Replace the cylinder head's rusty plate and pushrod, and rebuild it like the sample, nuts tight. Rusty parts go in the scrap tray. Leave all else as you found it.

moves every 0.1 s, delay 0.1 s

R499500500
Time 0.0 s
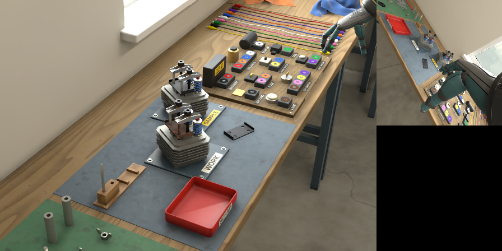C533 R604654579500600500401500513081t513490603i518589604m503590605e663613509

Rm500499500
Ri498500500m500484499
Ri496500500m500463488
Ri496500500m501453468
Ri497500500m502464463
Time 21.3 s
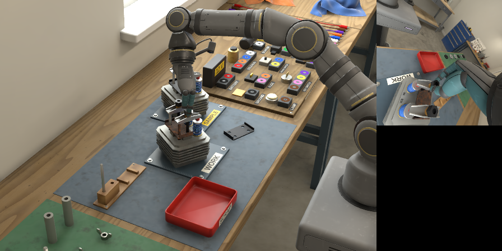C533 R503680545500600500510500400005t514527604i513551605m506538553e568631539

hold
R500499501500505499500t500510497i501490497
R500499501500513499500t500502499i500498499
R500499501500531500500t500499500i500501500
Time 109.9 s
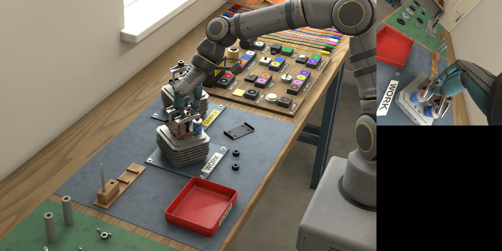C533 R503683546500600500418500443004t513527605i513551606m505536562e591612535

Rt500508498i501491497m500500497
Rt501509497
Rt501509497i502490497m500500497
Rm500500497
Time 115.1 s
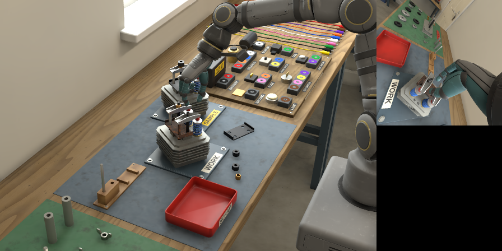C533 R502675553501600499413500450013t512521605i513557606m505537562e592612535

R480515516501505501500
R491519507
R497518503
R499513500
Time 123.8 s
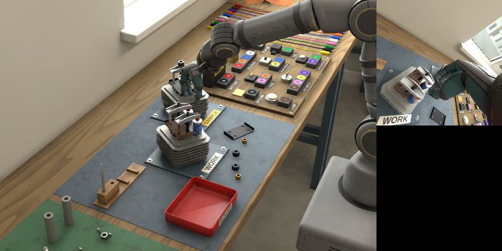C533 R503674551501600500449500586030t513519605i518560605m503561606e590602509

R497515479
R500522490
R500523498
R500520500499500500500
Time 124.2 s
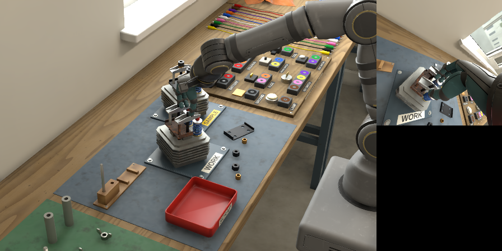C533 R502681545500600501454499589030t513518604i518561605m503561606e588603509

R500512501
R500507501
hold
hold
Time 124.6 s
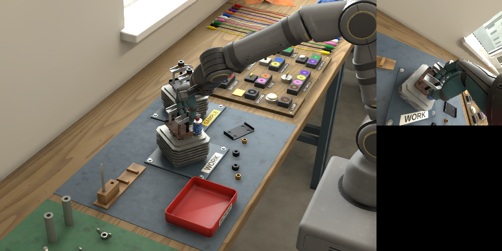C533 R502684545500600500454500589030t513518604i518561605m503561606e587603510

hold
Rt500503500i500497500m500496500
Rt500505500i500496500m500494500
Ri500496500
Rt500504500i500496500m500494499
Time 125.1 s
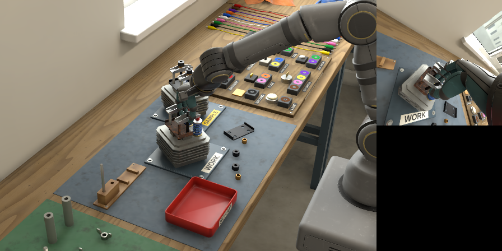C533 R502684545500600500454500589022t513522604i518557605m503556606e587603510

Rt500504500i500496500m500494499
Ri500496500m500494500
Rt500499500i500496500m500501500
Rt500501500i500499500m500499500
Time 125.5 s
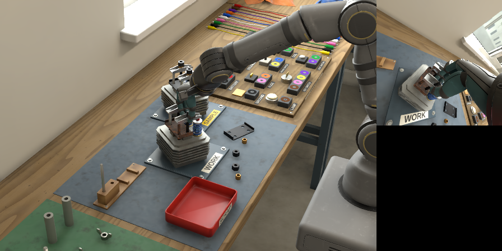C533 R502684545500600500454500589017t513523605i518554605m503553606e587603510

Rt500508498i500496499m501497498
Rt501515496i500493498m501494498
R500498500t501517495i499491497m500493497
R500491500t501515495
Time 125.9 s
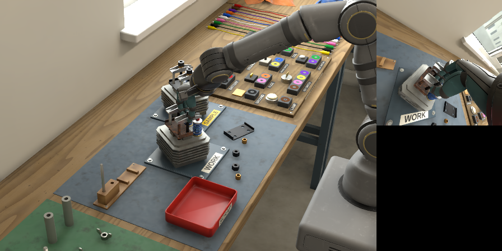C533 R502684545500600500454500589015t513526604i518553605m504553605e587603510

R500483500t501515495i499490496m500492497
R500475500
R498474497
R492482488500501500500
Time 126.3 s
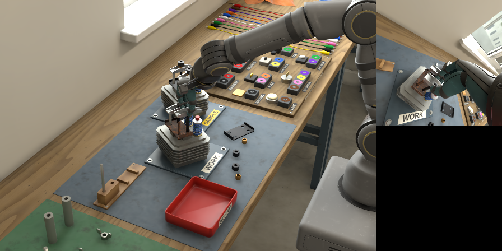C533 R502677545500600500454500589014t513526604i517553605m503552605e589602508

R486496476
R478513464500502499500
R474526456500502500500
R473538455500503500500
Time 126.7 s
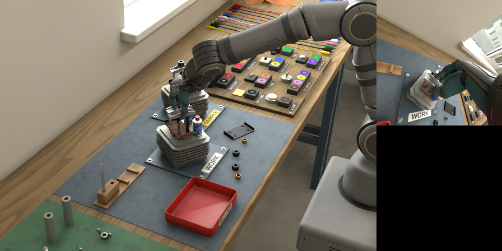C533 R496679534500600500455500589014t513525604i517553605m503552605e583604508

R476546458
R479552464500502500500
R483557470
R488559479
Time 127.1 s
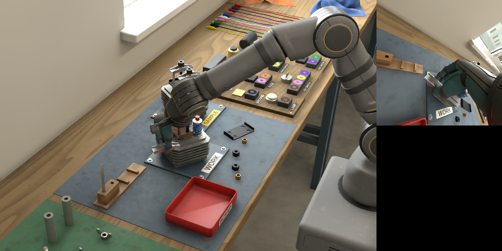C533 R487696521501600500458500591014t513525604i517553605m503552605e569612507

R492557487500501501500
R497546494
R499533498
R500517500
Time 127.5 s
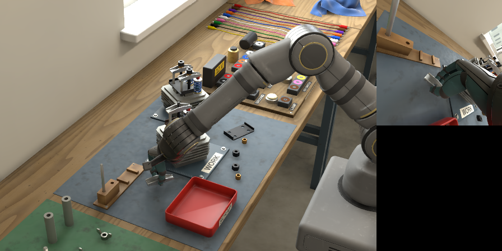C533 R485714517500600500459500591014t513525604i517553605m503552605e561620505

hold
hold
hold
Rt500511497i500494498m500495498
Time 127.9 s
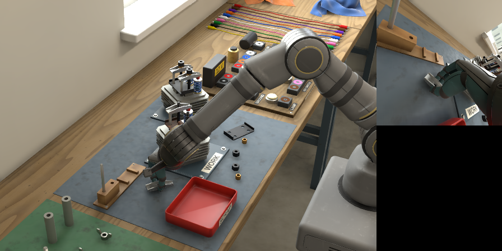C533 R485715517500600500459499591014t513525604i517553605m503552605e560621505

R500498500t500503499i500498499m500499499
R500497500t500499500i500501500m500501500
R500495501t500499500i500501500m500501500
R501489501t500499500i500502500m500502500
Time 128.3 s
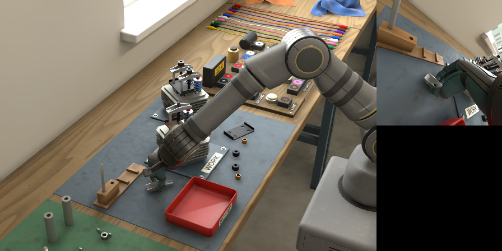C533 R485715517500600500459500591018t513523604i517554605m503554605e560620505

R501480502t500498500i500502500m500503500
R502464505t500495500i500506500m500507500
R503451510i500505500e522481508
R505443520500499500500
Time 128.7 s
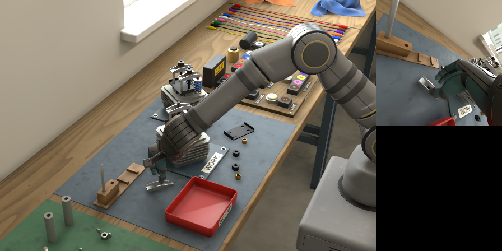C533 R485704518500600500459499591027t513520605i517559605m503560605e565616506

R508442529
R510446540500498499500
R513452547
R514461554499498500500
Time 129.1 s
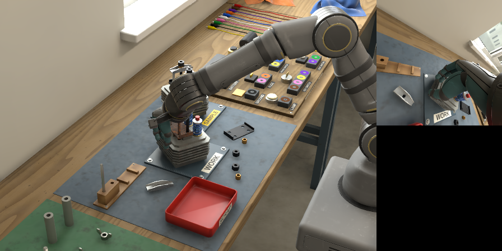C533 R489685530500600500457500590029t513519604i517560605m503561605e575609509

R516469559500498500500
R515479559500498500500
R514489555500498500500
R510502541
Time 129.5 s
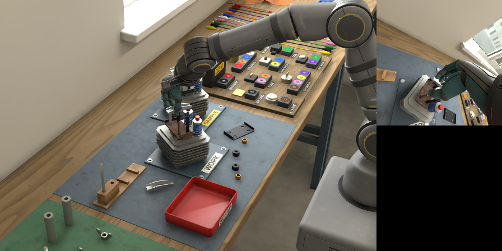C533 R495677550500600500455500589029t513519604i517560605m503561605e582606513

R507512526500499500500
R503519511
R501519504
R500514501
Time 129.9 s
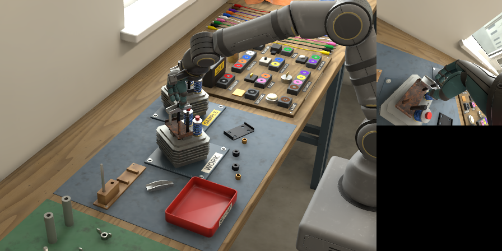C533 R497682556500600500454500589029t513519604i517560605m503561605e582607515

R500509500
R500503500
hold
hold
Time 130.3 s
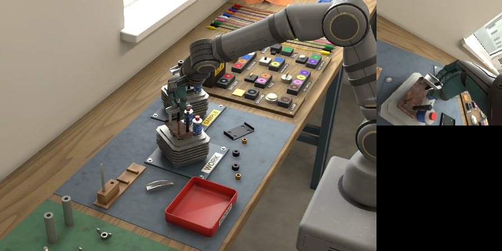C533 R497684556500600500454500589029t513519604i517560605m503561605e581607515

Rt500504500i501499501m501497500
Rt500506500i501497501m501495500
Ri500496500m500495500
Rt500505500i500494500m500495500
Rt500504500i500494500m500495500
Rt500504500i500495500m500494500
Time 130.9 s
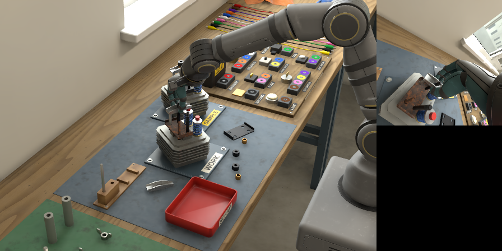C533 R497684556500600500454500589018t513525605i518555605m503555606e581607515

Rt500501499i500499499m500499499
Rt500508498i500496499m500498499
Rt501514495i499492497m500496497
Rt501517495i499490497m500495498
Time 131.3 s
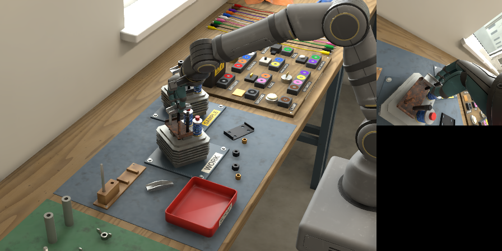C533 R497684556500600500454500589016t513525604i518554605m503554606e581607515

R500498501
R500492501i500489497m500494498
R500483501
R499475500
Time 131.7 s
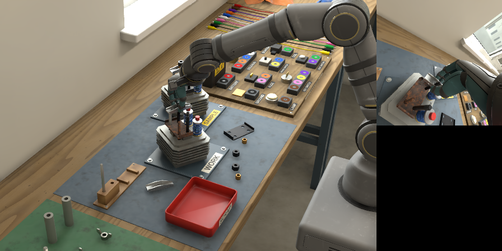C533 R496683556500600500454500589015t513526604i518553605m503554605e582607515

R496472499
R484477498500501500500
R469487496
R454505493500502500500
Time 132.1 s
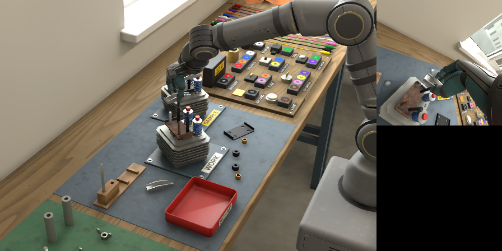C533 R494674556500600500454500589015t513526604i518553606m503554605e580607515

R446521492500503500500
R449538492
R456550494500502500500
R467559495500502501500e463541504
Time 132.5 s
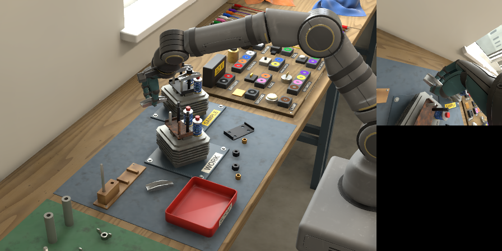C533 R476682553501600500457501590015t513526604i518553606m503554605e564620518

R475563497e470539503
R484564498e476535502
R491561499e481530500
R496550500e487523500
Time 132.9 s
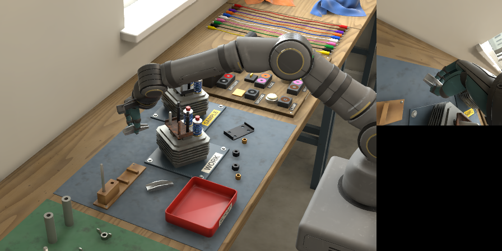C533 R467703552500600500459501591015t513526604i518553606m503554605e554633519

R499535500e491516500
R500518500
R501507500
hold
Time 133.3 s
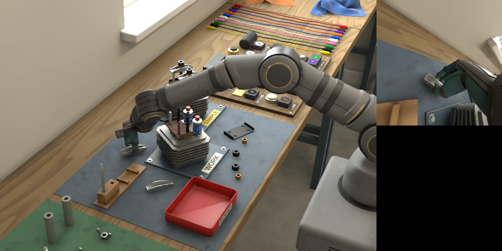C533 R467715552500600500458500591015t513526604i518553606m503554605e552637519

hold
hold
Rt501508498i499495498m500497499
R500499501t500501500i500499500m500499500
R500498501t500499500i500501500m500501500
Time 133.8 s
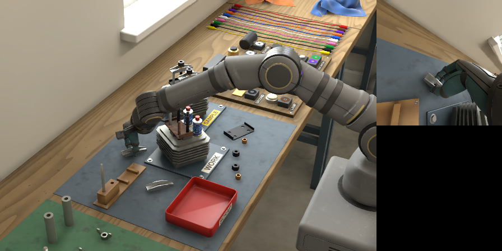C533 R467715552500600500458500591015t513526605i518553605m503554605e552637519

R500496501t500499500i500502500m500502500
R501490500t500498500i500502500m500503500
R501484500t500498500i500503500m500503500
R502479500t500492500i500508500m500508500
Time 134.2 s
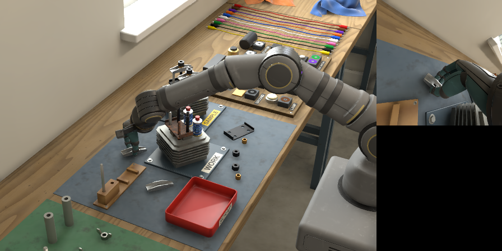C533 R467714552500600500458500591020t513523605i518556606m503556606e552636519

R503477501t500487500i500513500m500512500
R505476500501500499500t500483500i500516500m500516500
R507476500t500482500i500517500m500517500
R509477500t500481499i500517499m501518499
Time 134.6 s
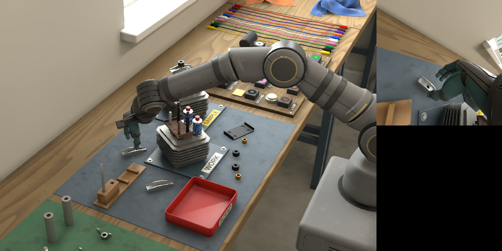C533 R468706552500600500458500591049t512509605i518570606m503571606e555631518

R511478500500499499500t500483498i500516498m501516499
R512478500500499498500
R513479499501499498500
R514479499
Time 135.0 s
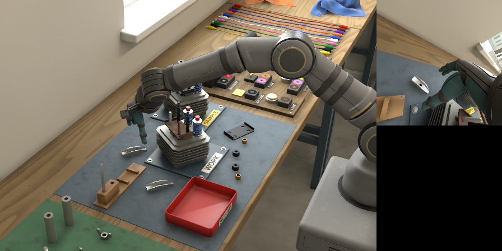C533 R472698552501600501458500591081t512491603i518588604m504589605e559626518

R515480499501499498500
R516481500
R516482500501499498500
R517483499
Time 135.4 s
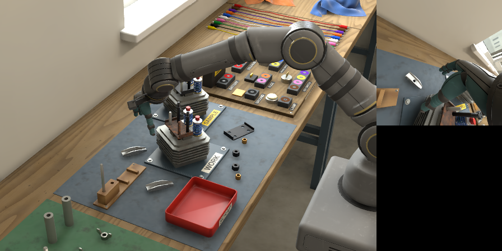C533 R477692551503600502457500590081t512490603i518589604m504589605e564620517

R518483499501499498500
R518483499
R518483499501499497500
R519484499
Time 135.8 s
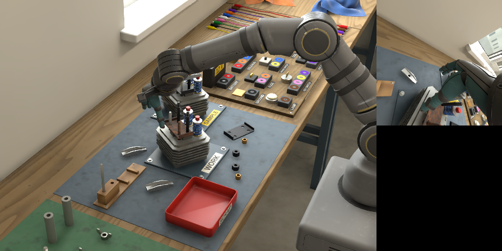C533 R483686551505600503456499590081t512490603i518589604m504589605e569614515

R520485499501499497500
R520486499
R520487499501499497500
R521490499501499497500
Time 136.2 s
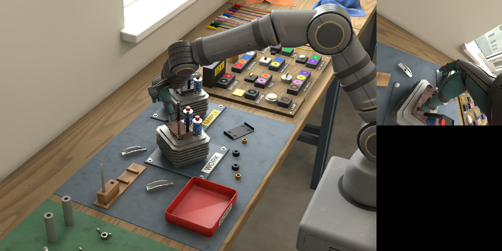C533 R490680550508600504455500589081t512490603i518589604m504589605e575610513

R521493500501499497500
R516502500
R510514500
R504529500
